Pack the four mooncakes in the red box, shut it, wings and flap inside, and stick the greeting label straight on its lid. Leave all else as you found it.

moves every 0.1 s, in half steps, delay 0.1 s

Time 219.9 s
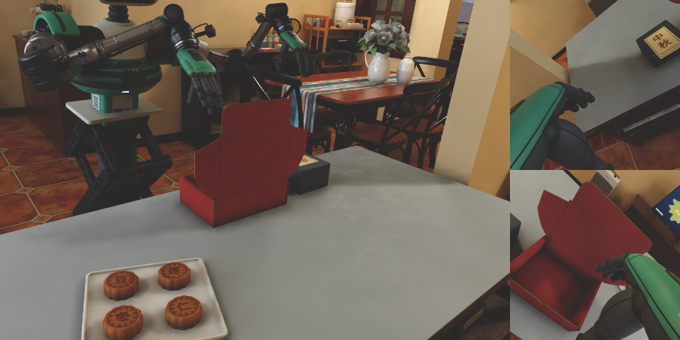C522 R470568509499600500570501428096t515488623i521606624m504606625r487607622l472604602e375549505 L535560621500600500431500572096t515512623i521394624m504394625r487393622l472396602e484567692

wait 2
R501500504502500500500
R501502508508500497500
R502506514513500496500e493498497
R503508520517500495500e489496496
R504508526523500492500e489494496
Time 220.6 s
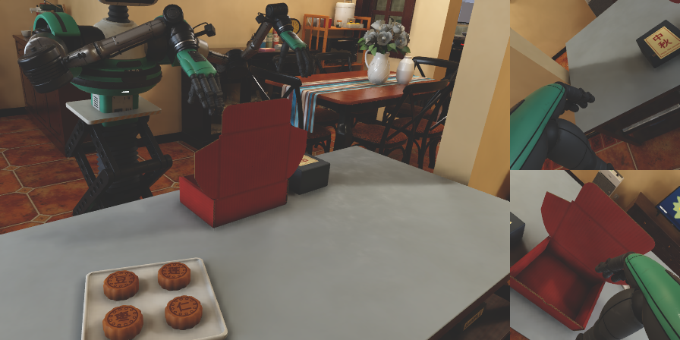C522 R470568511501600505570503428096t515488623i521606624m504606625r487607622l472604602e374549505 L535560621500600500431500572096t515512623i521394624m504394625r487393622l472396602e484567692

R506508534529502491500e487498496
R505508540535504490500e483498495
R504504546541504489500e481498493
R502500550549506488500e479498493
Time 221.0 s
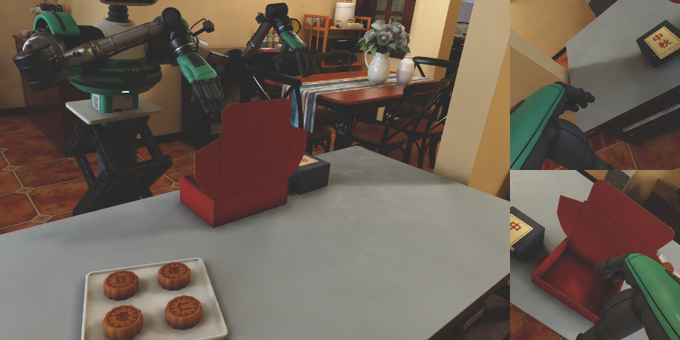C522 R471570518506597524569513429096t515488623i521606624m504606625r487607622l472604602e372548504 L535560621500600500431500572096t515512623i521394624m504394625r487393622l472396602e484567692

R501496555555510489500e479498493
R502488559561514490500e477496494
R500480559567516491500e472496492
R499468557574520492500e470494493
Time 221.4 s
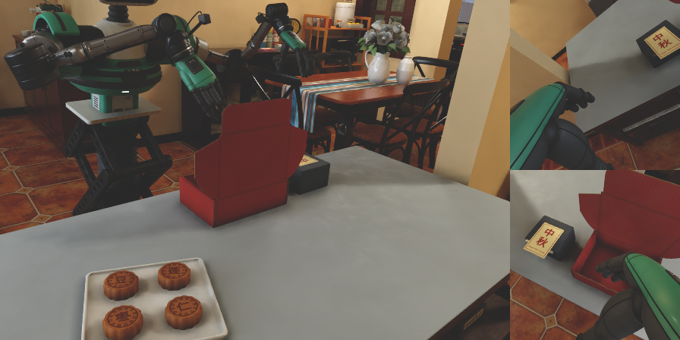C522 R472569530515581556566534433096t515488623i521606624m504606625r487607622l472604602e367548502 L535560621500600500431500572096t515512623i521394624m504394625r487393622l472396602e484567692

R499456553578524495500e468494493
R498444547585528498500e466496493
R500434536591530501500e464496494
R501426520598534504500e461496494
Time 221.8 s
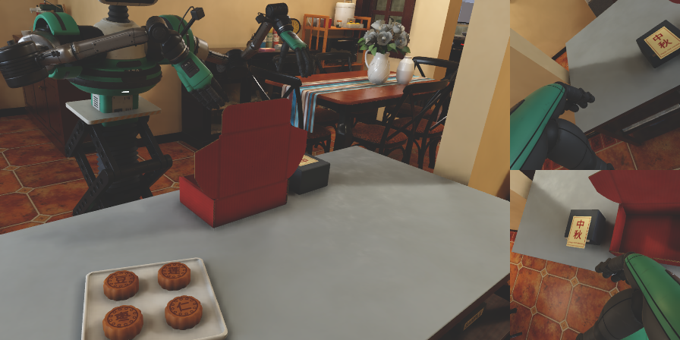C522 R472559542530542586557564449096t515488623i521606624m504606625r487607622l472604602e361547501 L535560621500600500431500572096t515512623i521394624m504394625r487393622l472396602e484567692

R503418504601536510500e463496496
R503414483606538513500e459496497
R504416463610540516500e461496498
R504422439615542520500e459498499
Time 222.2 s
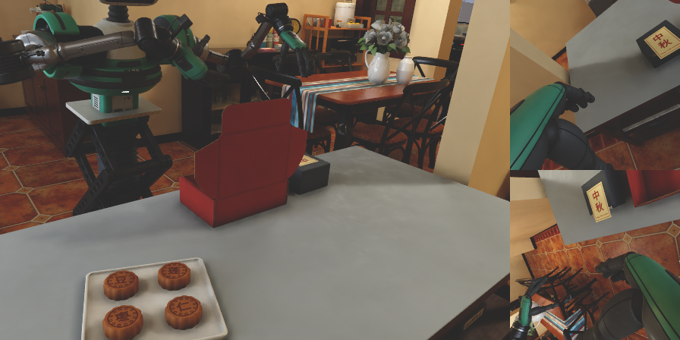C522 R474541543552483584544589490096t515488623i521606624m504606625r487607622l472604602e354545500 L535560621500600500431500572096t515512623i521394624m504394625r487393622l472396602e484567692

R505432418617544521500e455498499
R501446398622544525500e460498501
R497464385624542524500e460498503
R489484374624542526500e454498504
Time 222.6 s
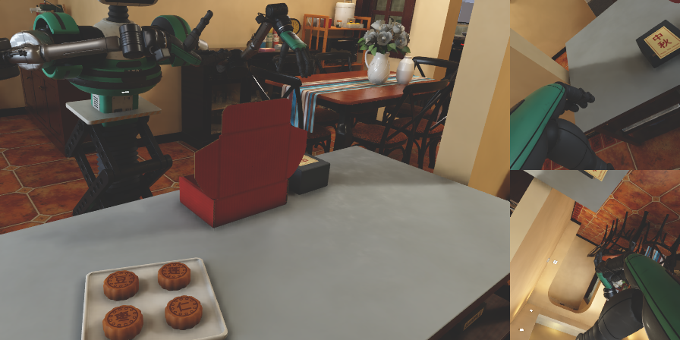C522 R476526526577445531536579550096t515488623i521606624m504606625r487607622l472604602e346545500 L535560621500600500431500572096t515512623i521394624m504394625r487393622l472396602e484567692

R482510369626542526500e458500505
R475532370626540526500e456500505
R468552378626540524500e459498507
R459572387626540524500
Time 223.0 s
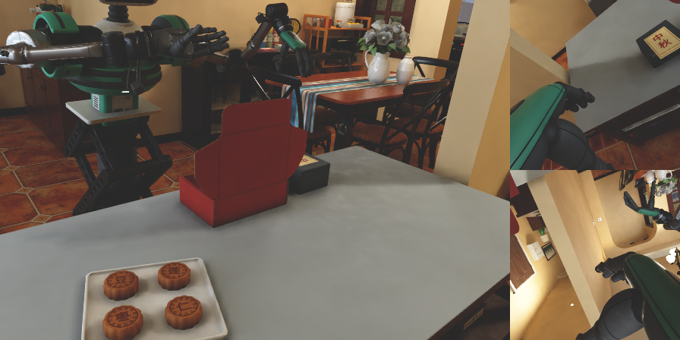C522 R474527498586464463547524585096t515488623i521606624m504606625r487607622l472604602e337544501 L535559621500600500431501572096t515512623i521394624m504394625r487393622l472396602e484567692

R450582405623540522500
R443592422615540522500
R441592439597538523500
R445586448571532527500
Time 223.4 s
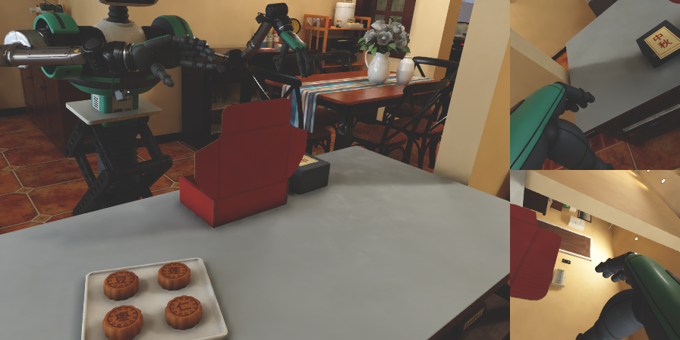C522 R464546476571525434570467564096t515488623i521606624m504606625r487607622l472604602e329544502 L535560621500600500431500572096t515512623i521394624m504394625r487393622l472396602e484567692

R448576458548524531500
R448568468533518531500
R448564480527512530500
R450560492527506530500
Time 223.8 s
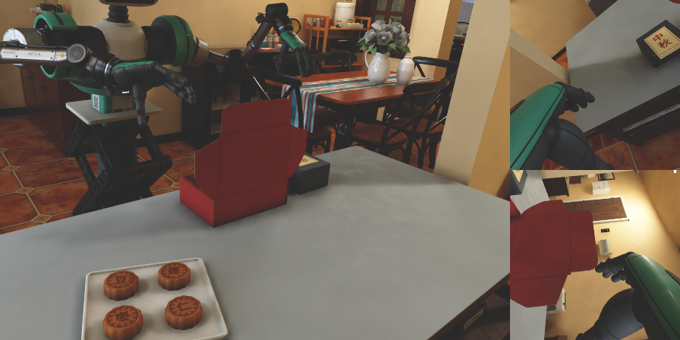C522 R452564467550562440587464534096t515488623i521606624m504606625r487607622l472604602e324541504 L535560621500600500431500572096t515512623i521394624m504394625r487393622l472396602e484567692

R453552500527504528500
R457546507526500524500
R462540512526498520500e490492504
R464532516525498516500e489490506
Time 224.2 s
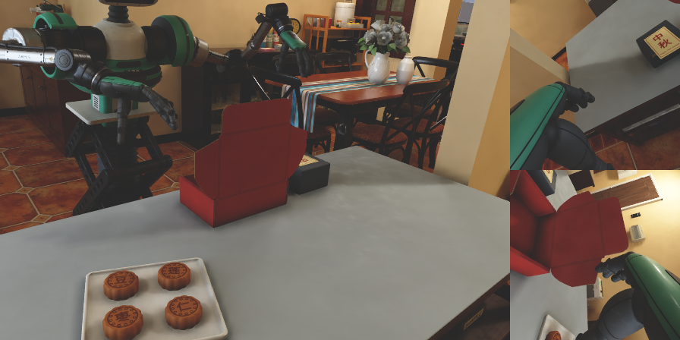C522 R442575467535580452593475526096t515488623i521606624m504606625r487607622l472604602e322541505 L535560621500600500431500572096t515512623i521394624m504394625r487393622l472396602e484567692

R468524517523496515500e492492503
R473520519520494511500e492494503
R477518518518494509500
R482510515513496508500
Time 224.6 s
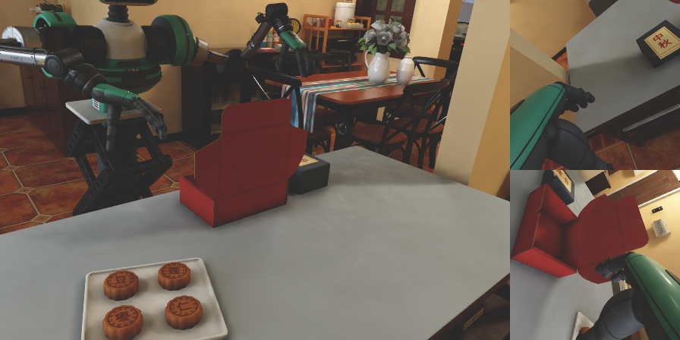C522 R435582471527590466595481525096t515488623i521606624m504606625r487607622l472604602e320539506 L535560621500600500431500572096t515512623i521394624m504394625r487393622l472396602e484567692

R486508512511496506500
R489506510509498503500
R493502505506498501500
hold
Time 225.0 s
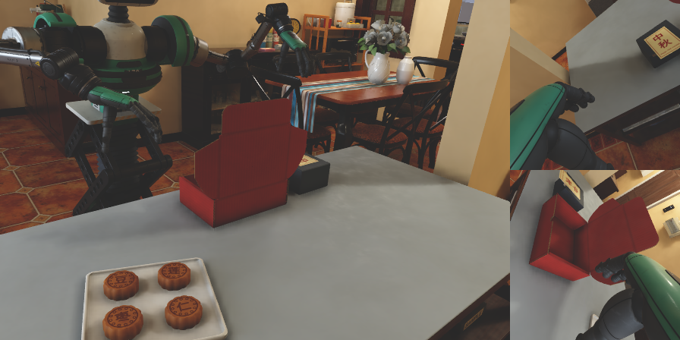C522 R432584474524593474595483526096t515488623i521606624m504606625r487607622l472604602e319540506 L535560621500600500431500572096t515512623i521394624m504394625r487393622l472396602e484567692

hold
hold
B502498501
B507491503
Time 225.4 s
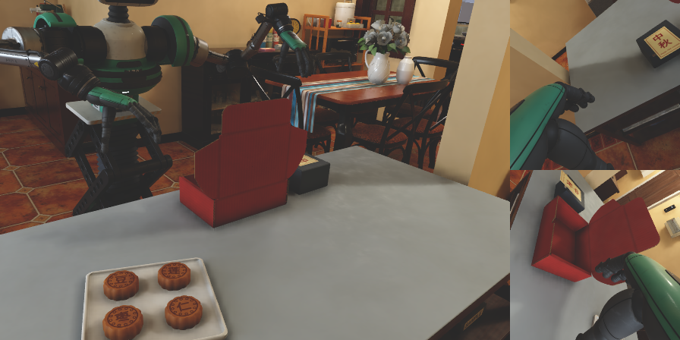C522 R431584474524594476595482527096t515488623i521606624m504606625r487607622l472604602e318540506 L535560621500600500431500572096t515512623i521394624m504394625r487393622l472396602e484567692

B514482507
R499504494 B522473510
B529465513
B534458515
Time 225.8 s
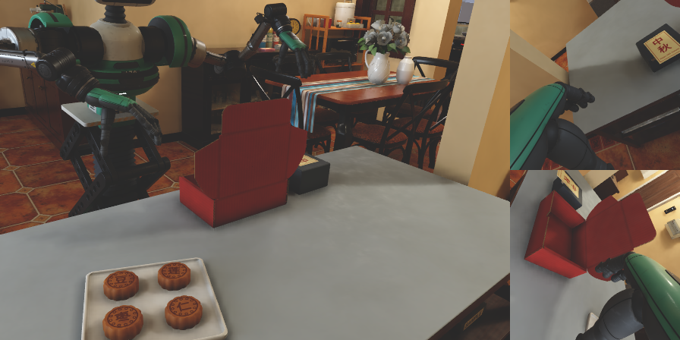C522 R433583467525594476594483529096t515488623i521606624m504606625r487607622l472604602e319540498 L534560615500600499429501570096t515512623i521394624m504394625r487393622l472396602e482567686

B538453518
B542449520
B544447521
B544447520
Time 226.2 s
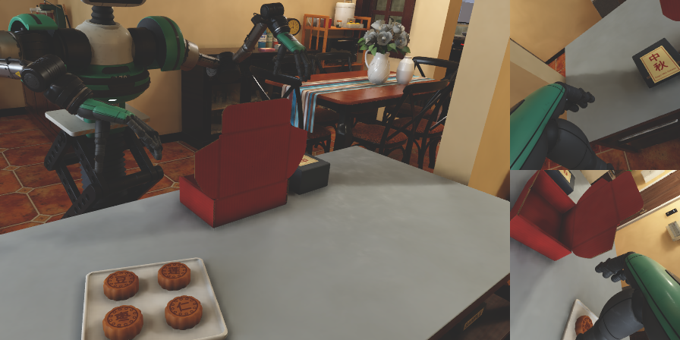C522 R438583444526594477593482533096t515488623i521606624m504606625r487607622l472604602e323540471 L531560598500600499426501567096t515512623i521394624m504394625r487393622l472396602e476567667

B543448520
B541450519
B538454518
B532461515
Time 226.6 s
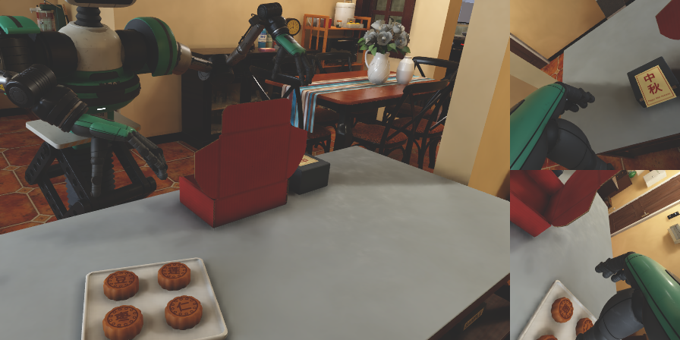C522 R445584420527594479591482538096t515488623i521606624m504606625r487607622l472604602e328540441 L529560579500600500422500563096t515512623i521394624m504394625r487393622l472396602e470567645

B526468512
B519476509
B513484506
hold
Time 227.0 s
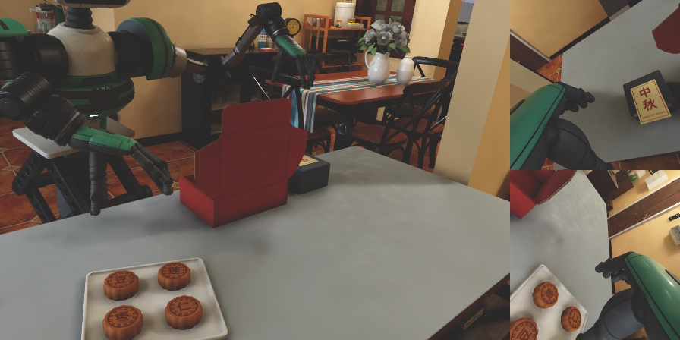C522 R450584407528594480589482541096t515488623i521606624m504606625r487607622l472604602e333540422 L529560568500600500420500560096t515512623i521394624m504394625r487393622l472396602e467567631

hold
hold
hold
hold
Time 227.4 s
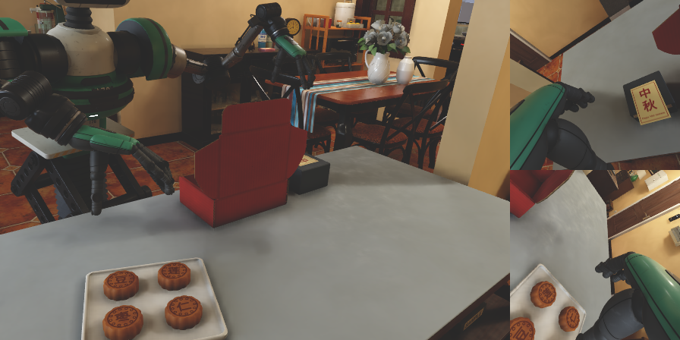C522 R450584407528594480589483542096t515488623i521606624m504606625r487607622l472604602e333540420 L529560568500600500420501560096t515512623i521394624m504394625r487393622l472396602e467567629

hold
hold
hold
hold
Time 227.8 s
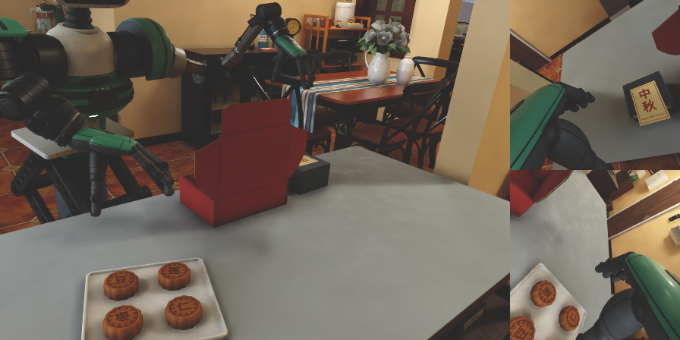C522 R450584406528594480589482541096t515488623i521606624m504606625r487607622l472604602e333540420 L529560568500600500420500560096t515512623i521394624m504394625r487393622l472396602e467567629

hold
R502502500
R510516500498496502500t500506501i500494501m500494500r500494500l500496502
R523532504497492507500t500511501i500489501m500488500r500488500l500491504
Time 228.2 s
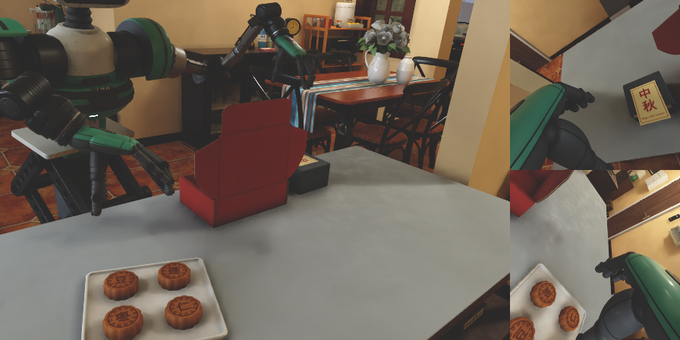C522 R450584406528594480589483542096t515488623i521606624m504606625r487607622l472604602e333540420 L529560568500600500420500560096t515512623i521394624m504394625r487393622l472396602e467567629

R540556508496484511500t500511501i500488501m500488500r500488500
R552574510494480513500t500506500i500495500m500495500r500495500
R559584511492478515500t500505500i500496500m500495500r500496500l501497502
R557582511490480514500t500505500i500498500m500499500
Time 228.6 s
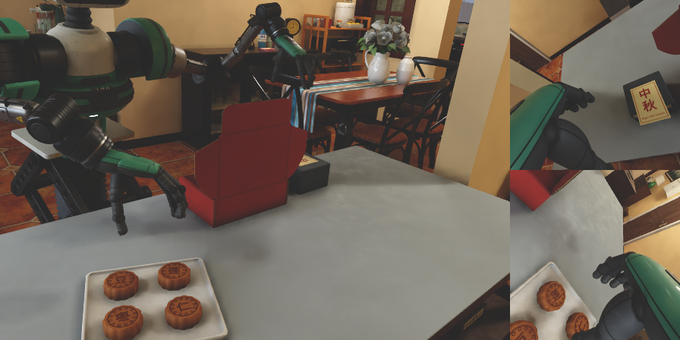C522 R458596408523595479585491552079t515500624i521594626m504595625r488595622l472596606e344541418 L529560568500600500420500560096t515512623i521394624m504394625r487393622l472396602e467567629

R544566511492482511500t500502500i500499500m500498500r500498500e573512500
R532548507495488507500i500499500m500499500r500499500e553510501
R517522503499494504500e529506501
R504510501m500499500e510504500
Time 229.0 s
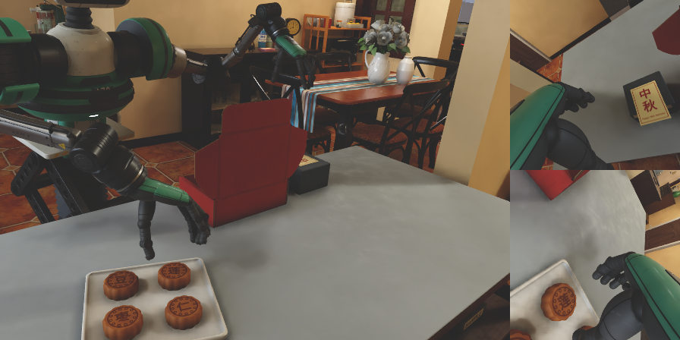C522 R466609410518596478579500561074t515502624i521591626m504592625r488592622l473594608e360544417 L529560568500600500420500560096t515512623i521394624m504394625r487393622l472396602e467567629

hold
hold
hold
R499520504
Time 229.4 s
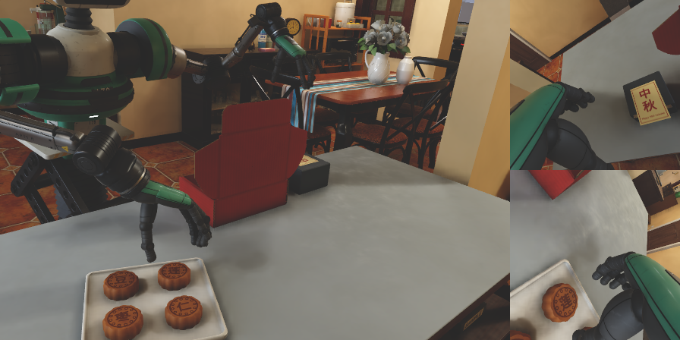C522 R466609410518596477579500561074t515502624i521591625m504592625r488592622l473594608e360544417 L529560568500600500420500560096t515512623i521394624m504394625r487393622l472396602e467567629

R497540507
R495554509
R497554507
R499550504
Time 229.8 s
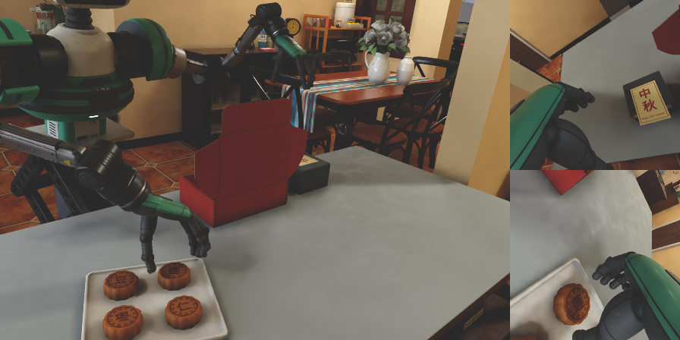C522 R466617411518596478579500561074t515502624i521591625m504592625r488592622l473594608e360547417 L529560568500600500420500560096t515512623i521394624m504394625r487393622l472396602e467567629

R498544502
R500526502
hold
hold
